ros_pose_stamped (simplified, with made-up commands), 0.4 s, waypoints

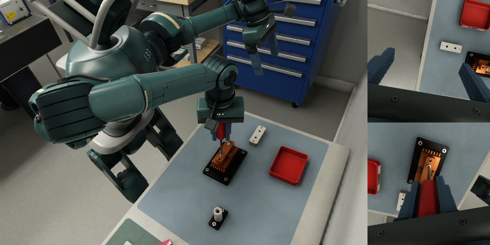R 390 11 168, 0 -1 -100, -86 -52 1, 24. L 397 274 244, 32 0 -95, 0 -100 0, 102. Base. Camera 622 -361 704, -48 49 -73, 80 58 -13
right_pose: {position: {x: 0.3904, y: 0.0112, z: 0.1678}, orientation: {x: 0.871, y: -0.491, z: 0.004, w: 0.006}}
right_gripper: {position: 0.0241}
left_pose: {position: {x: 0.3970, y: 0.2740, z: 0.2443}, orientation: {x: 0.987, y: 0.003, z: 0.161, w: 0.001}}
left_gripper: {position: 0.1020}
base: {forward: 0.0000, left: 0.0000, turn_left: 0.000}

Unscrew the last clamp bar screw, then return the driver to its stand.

right_pose: {position: {x: 0.3905, y: 0.0108, z: 0.1616}, orientation: {x: 0.842, y: -0.539, z: 0.005, w: 0.006}}
right_gripper: {position: 0.0000}
left_pose: {position: {x: 0.3970, y: 0.2741, z: 0.2441}, orientation: {x: 0.987, y: 0.003, z: 0.161, w: 0.001}}
